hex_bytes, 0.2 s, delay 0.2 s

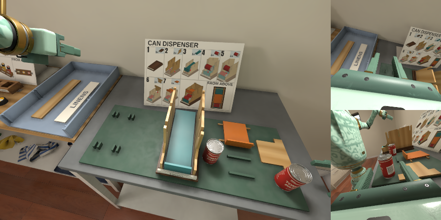R 452 427 140, -99 3 17, 17 1 99, 76. L -276 182 404, 15 57 81, 98 0 -18, 36. Base. Camera 507, 0 73 69, 100 0 0

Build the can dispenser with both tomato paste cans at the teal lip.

7F97F28B98008008004F8800800800800800800AC9800800800
